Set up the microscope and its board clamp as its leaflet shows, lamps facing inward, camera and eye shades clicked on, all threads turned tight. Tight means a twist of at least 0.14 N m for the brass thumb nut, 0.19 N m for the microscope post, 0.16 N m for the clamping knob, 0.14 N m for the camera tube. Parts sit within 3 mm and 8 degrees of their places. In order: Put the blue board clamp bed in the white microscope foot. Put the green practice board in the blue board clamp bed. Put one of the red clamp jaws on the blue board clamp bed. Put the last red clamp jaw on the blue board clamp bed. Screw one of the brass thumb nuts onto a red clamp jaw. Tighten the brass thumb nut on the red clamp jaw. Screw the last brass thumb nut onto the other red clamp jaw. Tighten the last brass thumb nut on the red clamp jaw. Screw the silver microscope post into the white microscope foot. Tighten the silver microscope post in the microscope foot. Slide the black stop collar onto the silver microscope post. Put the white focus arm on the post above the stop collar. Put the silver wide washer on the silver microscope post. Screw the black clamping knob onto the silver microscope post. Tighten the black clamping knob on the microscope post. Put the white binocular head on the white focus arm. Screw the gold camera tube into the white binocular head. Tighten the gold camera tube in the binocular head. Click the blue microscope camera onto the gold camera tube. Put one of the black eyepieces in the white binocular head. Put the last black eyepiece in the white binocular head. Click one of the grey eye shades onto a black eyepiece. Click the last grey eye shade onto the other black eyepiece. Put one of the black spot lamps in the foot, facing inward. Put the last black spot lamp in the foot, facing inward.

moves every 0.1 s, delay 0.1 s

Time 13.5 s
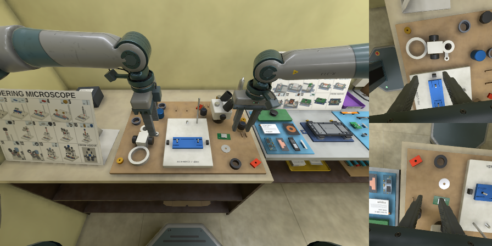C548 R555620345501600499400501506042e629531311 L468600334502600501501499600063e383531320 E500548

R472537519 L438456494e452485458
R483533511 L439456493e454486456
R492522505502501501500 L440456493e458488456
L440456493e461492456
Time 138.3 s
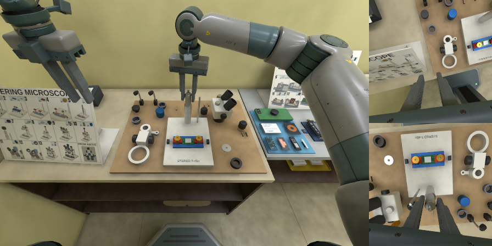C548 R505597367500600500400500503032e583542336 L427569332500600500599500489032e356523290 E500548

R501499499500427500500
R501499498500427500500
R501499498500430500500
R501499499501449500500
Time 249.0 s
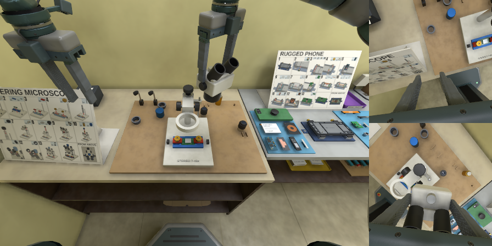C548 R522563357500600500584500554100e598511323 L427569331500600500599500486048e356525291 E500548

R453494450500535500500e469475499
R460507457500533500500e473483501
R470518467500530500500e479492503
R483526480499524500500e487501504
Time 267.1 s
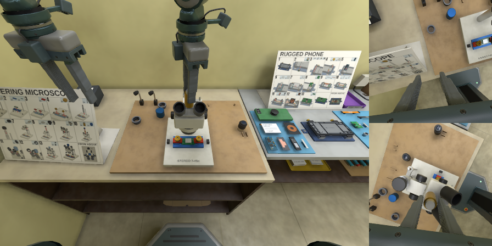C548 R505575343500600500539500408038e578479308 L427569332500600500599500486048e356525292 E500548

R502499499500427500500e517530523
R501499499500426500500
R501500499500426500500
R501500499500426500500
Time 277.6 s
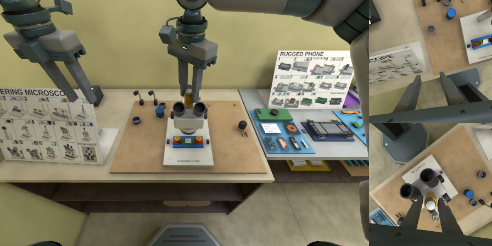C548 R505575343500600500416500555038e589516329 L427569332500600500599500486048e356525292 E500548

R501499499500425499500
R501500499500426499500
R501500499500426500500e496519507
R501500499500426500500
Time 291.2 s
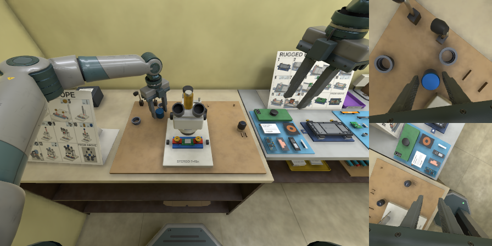C548 R582570331500600500530500405039e646505275 L469634384500600500571500570060e402552332 E500548

hold
L499499499500500500470
hold
hold
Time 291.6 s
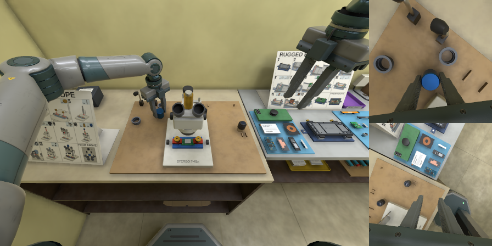C548 R582570331500600500530500405039e646505275 L469634384500600500571500570043e402552332 E500548

L499497499
L499486499
L500472498
L503455495
L507442490
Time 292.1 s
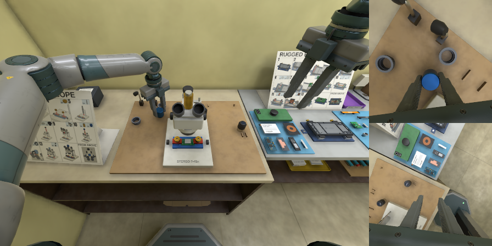C548 R582570331500600500530500405039e646505274 L469630384500600500571500570042e401549332 E500548

L510434486e502464497
L512430484e505461497
L513429483e508460497
L513429483e509461496
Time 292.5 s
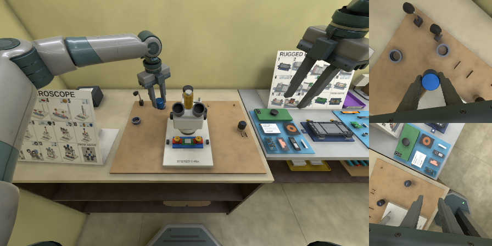C548 R582569331500600500530500405039e646504275 L472607379500600501571499570042e402537331 E500548

L514429483e511462496
L514429482e513463496
L514429482e514463495
R499499499 L514429481e515463494
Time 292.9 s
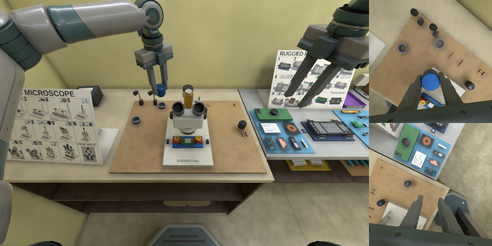C548 R582569331500600500530500405039e646504275 L477585374500600501571500570042e405524329 E500548

L516431479e516463493
L519434476e519464493
L525443468e521466493
L532453461e523470494
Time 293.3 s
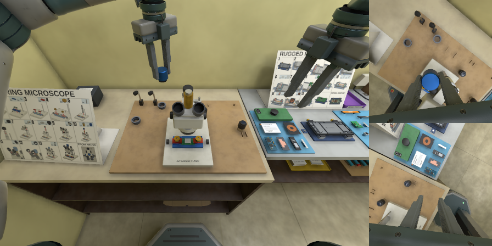C548 R582569331500600500530500405039e646504275 L482566369500600500571500570042e409513327 E500548

L539468453e524475496
L543481449e525481498
L542494449e525487500
L538504454e523493502
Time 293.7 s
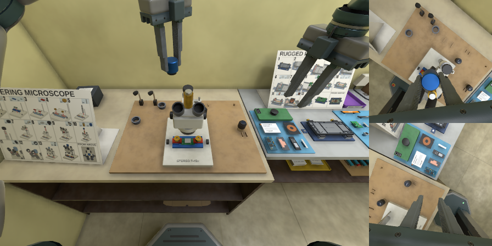C548 R582569331500600500530500405039e646504275 L494557355500600501571500570042e417505326 E500548

L529512464e518499504
L520517475e512504505
L510515485
hold
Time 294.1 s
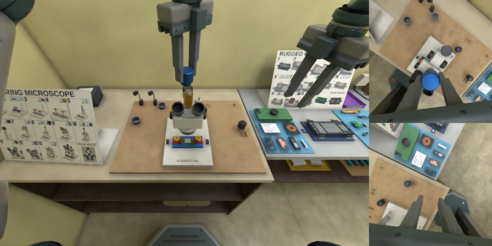C548 R581569331500600500530500405039e645504275 L503560344500600501571500570042e421505327 E500548

hold
hold
hold
hold
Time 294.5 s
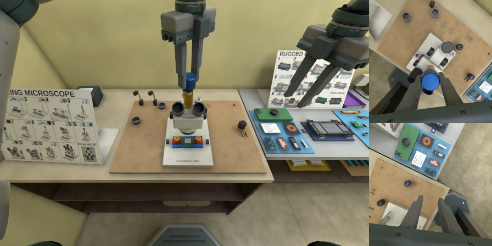C548 R581569331500600500530500405039e645504275 L504562343500600500571500570042e421505327 E500548

L499500499
L498502498
L498504498
L498506498
L499506499
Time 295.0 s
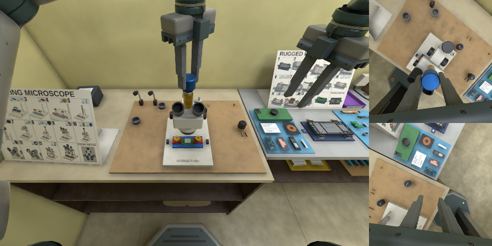C548 R581569331500600500530500405039e645504275 L504563343500600500571500570042e421506327 E500548

L499507499
L499507499
L499507499
L499507499
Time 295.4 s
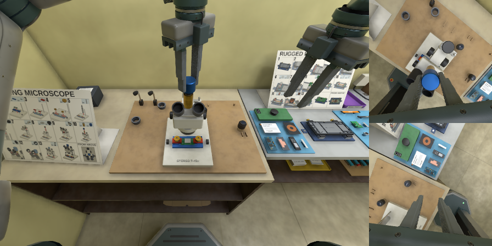C548 R581569331500600500530500405039e645504275 L504566343500600500571500570042e421507328 E500548

L499507499
L499507499
L499510499
L499512499
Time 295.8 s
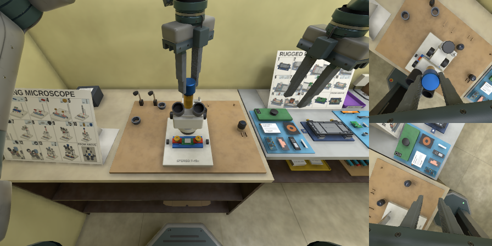C548 R582569331500600500530500405039e646504275 L504566343500600501571499570042e421508328 E500548

hold
hold
L499509499
L498506499
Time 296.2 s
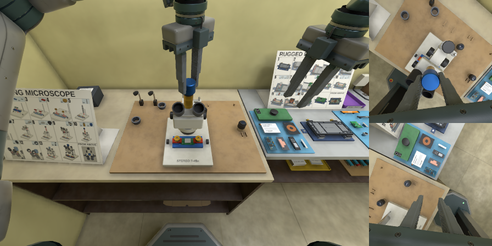C548 R582569331500600500530500405039e645504276 L504567344500600501571499570042e421508329 E500548

L498504499
L498501499
L498499499
hold
hold
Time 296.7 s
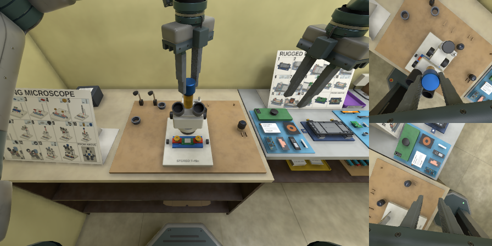C548 R581569331500600500530500405039e645504275 L504567343500600500571500570042e420508328 E500548

R496508505500499500513 L499499499500500500510
R494519512500497500500 L499497499500500500508
R490533521500496500500 L499486499
R487542528500494500500 L497474499e501486493
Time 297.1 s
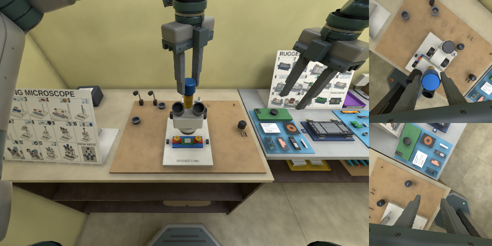C548 R580574334500600500532500405052e644505278 L504566343500600500571500570050e420508328 E500548

R485549532500494500500 L484465496
R484552534500493500500e481513539 L467463493
R483554534501493500500 L449472491
R482554535501493500500 L435484489
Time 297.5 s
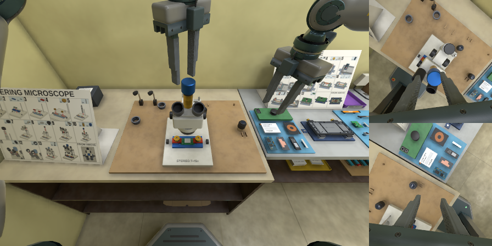C548 R576589345500600499538499408052e639509290 L496555342500600500571500570050e414503324 E500548

R482554536501493500500 L428494488e437507480
R483554536501493500500 L426499488e435510477
R486552531501493500500 L426502487e435513474
R489548524501494500500 L426504487e437517472
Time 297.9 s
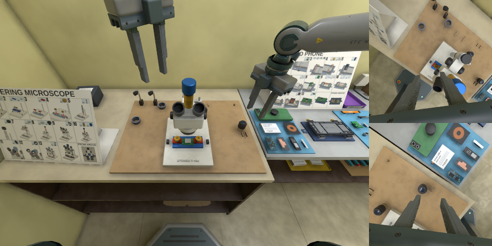C548 R571607356500600499545499411052e632516302 L475554339501600501571499570050e394505317 E500548

R493541516501495500500 L426509487e438522470
R495533509 L426513487e440526468
R497522504 L428520488e442529466
R499511501501499500500 L430524488
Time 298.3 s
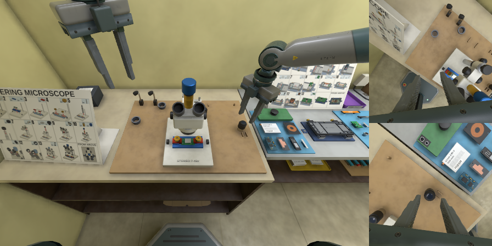C548 R569618360500600499549499413052e629521308 L452558335501600501571499570050e374512306 E500548

L435526489
L442525490
R500500499 L452522491
L462517493
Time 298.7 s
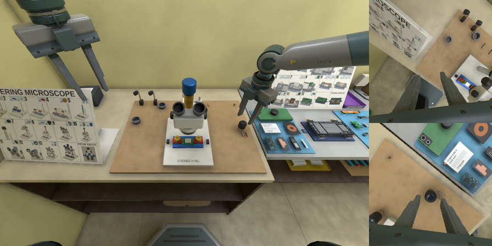C548 R569619360500600500550500413052e630522308 L433566333501600500571499570050e360522296 E500548

L476511495
hold
L496501498
hold
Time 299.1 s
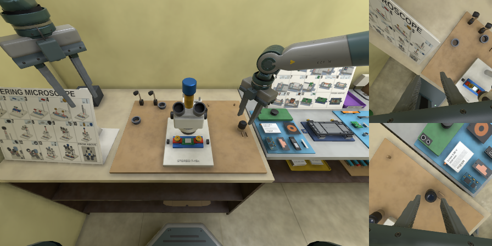C548 R569619360500600500550500413052e629522308 L427569332500600500571500570050e355525292 E500548

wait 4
R501499499 L501499499
hold
hold
R501508499e502512503
R501517499e504520504
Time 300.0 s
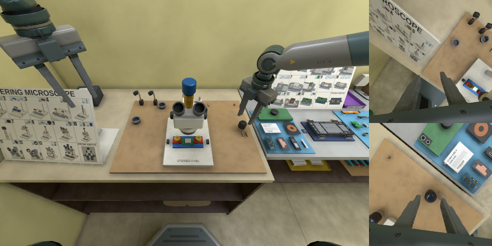C548 R569620360500600500550500413052e630522308 L427569332500600500571500570050e356525292 E500548

R501526499e504527506
R501528499e501523507
R500526499e500518506
R500521499e497511506
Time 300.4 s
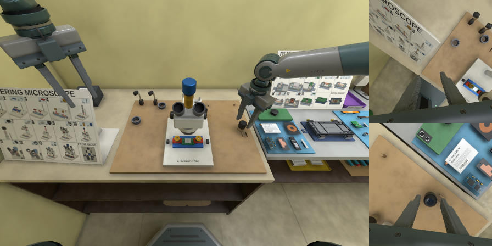C548 R570628360500600500549499413052e631529310 L427569332500600500571500570050e355525292 E500548

R500514499e498508504
hold
hold
hold
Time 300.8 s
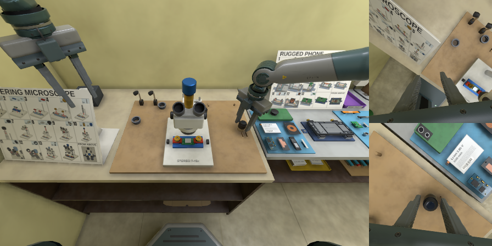C548 R570632360500600500550500413052e630531310 L427569332500600500571500570050e356525292 E500548

hold
R500499499500500500474
hold
hold
R500497499
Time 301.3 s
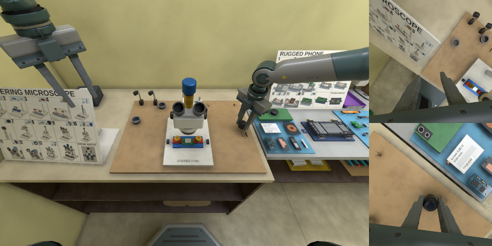C548 R570632360500600500549500413035e630531310 L427569332500600500571500570050e356525292 E500548

R500486499
R500471498501498499500
R496452496502493497500
R491439492504487495500
R484432487505483493500e489459494
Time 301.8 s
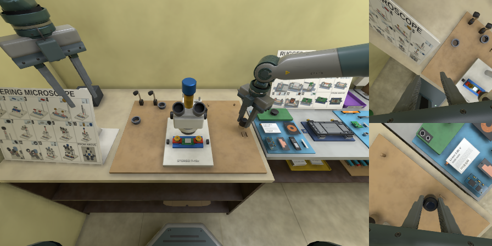C548 R569623360502600501553500415035e630525308 L427569332500600500571500570050e355525292 E500548

R479430484506480492500e485455494
R476430482506480492500e483454493
R475430481507479492500e482456492
R475430481507480492500e483457490
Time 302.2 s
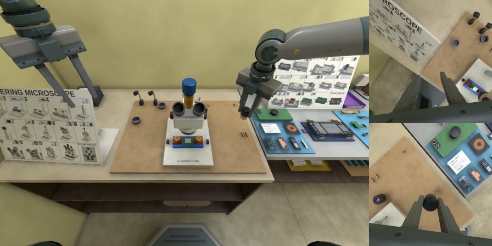C548 R563601356509599509569500428035e627511306 L427569332500600500571500570050e356525292 E500548

R474430481508479493500e483458488 L501499499
R473431481508480494500e483459486
R470433479508479494500
R465439475508479495500
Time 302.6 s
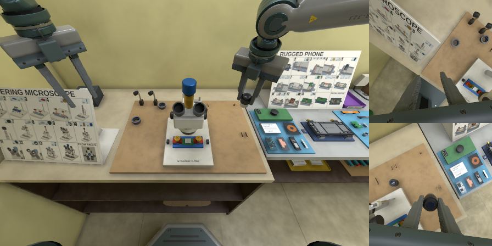C548 R553577349513597521585500447035e621498301 L427569332500600500571500570050e356525292 E500548

R458446470509479495500
R450460465509480496500
R444472461510480497500e462466496
R440484458510480497500e457468499
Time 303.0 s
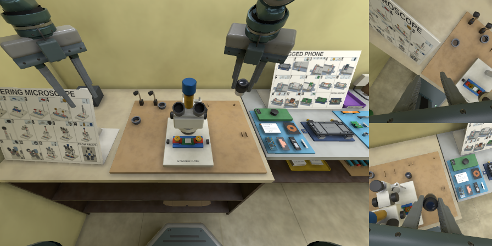C548 R539563340512593534594500467035e613486298 L427569332500600500571500570050e356525292 E500548

R439492457510479498500e453470501
R441499459509480499500e451475504
R445505464508482499500e452480506
R456512476506485500500e459489509
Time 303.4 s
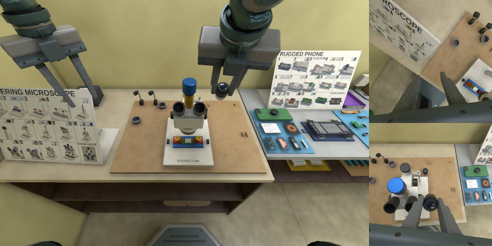C548 R522561329507589545599500486035e598477299 L427569332500600500571500570050e356525292 E500548

R468516487504489500500
R482513495503493501500
hold
hold
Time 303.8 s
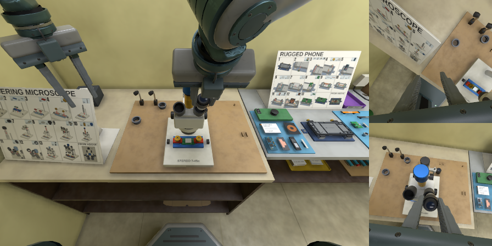C548 R512565325502587550600500497035e590476301 L427569332500600500571500570050e356525292 E500548

hold
hold
hold
hold
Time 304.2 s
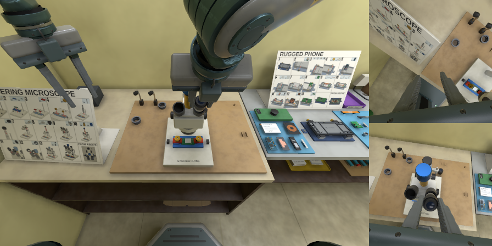C548 R512566325501587550600500498035e589476301 L427569332500600500571500570050e356525292 E500548

R502500500
R503501500
R502503501
R502505502
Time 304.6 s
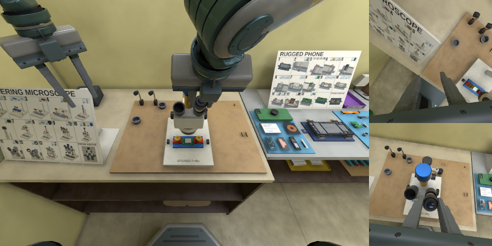C548 R512566325501587550600500498035e590476302 L427569332500600500571500570050e356525292 E500548

R501506503
R501506503
R501506503
R501506503
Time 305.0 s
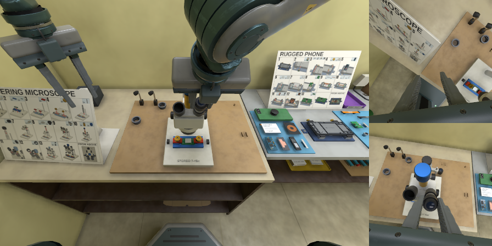C548 R512568326501587550600500498035e589478303 L427569332500600500571500570050e356525292 E500548

R501506503
R501506503
R501506503
R501506503
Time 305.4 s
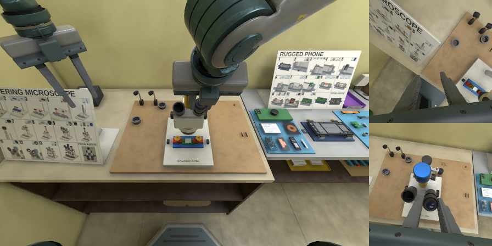C548 R512571328501587550600500498035e589479305 L427569332500600500571500570050e356525292 E500548

R501506503
R501506502
R501505502
R501503501
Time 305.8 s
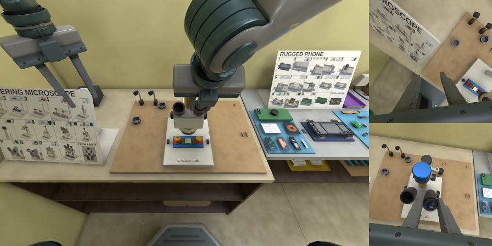C548 R512573329501587550600500498035e588480306 L427569332500600500571500570050e356525292 E500548

hold
hold
R501501500500500500517
R501498498
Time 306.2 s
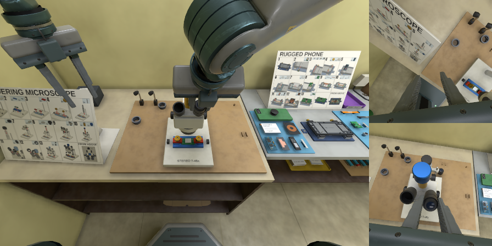C548 R512573329501586550600500498049e588480307 L427569332500600500571500570050e356525292 E500548

R500488492
R501474487
R503462493498499500500e517488481
R506455506495498500500e527495483
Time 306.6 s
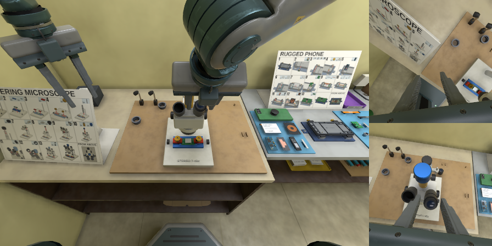C548 R512566327501587550600500499052e590478303 L427569332500600500571500570050e356525292 E500548

R510458527492496500500e533508493
R513464546491495500500
R515473558490495500500
R516481564491495500500
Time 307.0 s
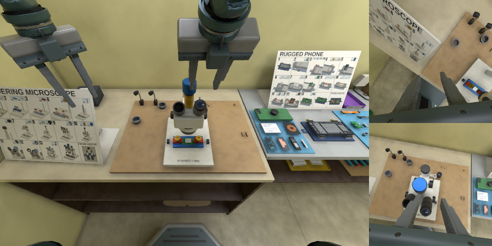C548 R516555340499592540600500503052e599481302 L427569332500600500571500570050e356525292 E500548

R516490566491495500500
R516501565491495500500e504529524
R515519560491495499500
R513537552492495499500
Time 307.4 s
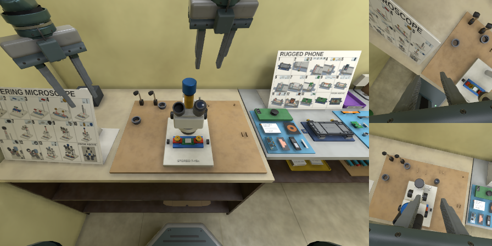C548 R520554358497595531600500508052e602490309 L427569332500600500571500570050e356525292 E500548

R511552542492495499500
R509561534492495499500
R508566528492495499500
R507568524492495498500
